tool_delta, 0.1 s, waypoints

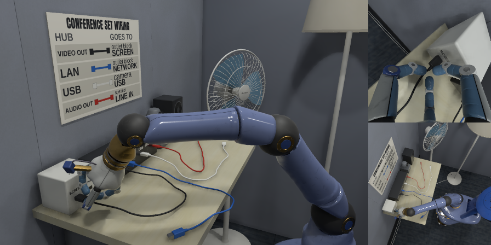R -242 393 622, -54 80 24, 8 -24 97, 15, tips 0 -15 133, 13 7 133, -14 8 132. Base. Camera 441, 0 30 96, 100 0 0

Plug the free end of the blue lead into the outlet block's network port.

R495497474495512493507t500496499i503502500m497502500 B500500500
